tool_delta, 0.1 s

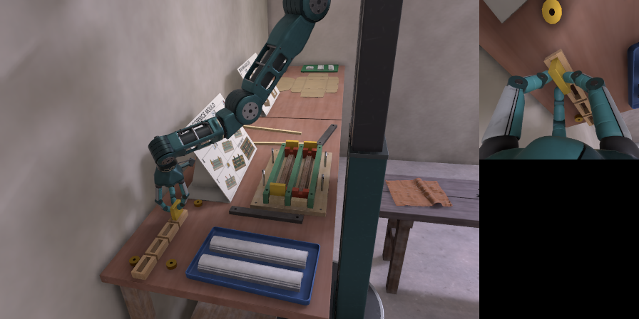R -261 636 904, 0 100 0, 25 0 -97, 21, tips 0 -20 153, 14 8 153, -18 10 153. Base. Camera 701, -4 47 88, 100 8 0

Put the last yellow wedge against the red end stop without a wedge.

R500500486500500500485t500502499i484491491m505497498 B500500500
